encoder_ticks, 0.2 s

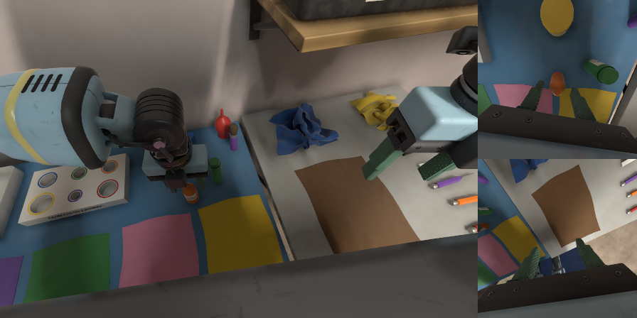R joints 131 64 -73 142 114 -102 89, 314 -250 232, 2 0 -100, -15 -99 0, 70. L joints 122 26 -103 113 -93 79 -95, 427 76 50, 0 1 -100, -4 -100 -1, 52. Torso joints 368. Base. Head -8 56. Camera 198 -10 478, 55 -8 -83, -14 -99 0
3540,2779,1218,3659,3345,884,3062,70,3437,2344,872,3336,989,2942,966,52,368,0,0,2048,1957,2684

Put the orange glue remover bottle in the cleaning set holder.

3540,2779,1218,3659,3345,884,3062,70,3416,2341,859,3329,963,2928,968,52,368,0,0,2048,1956,2684
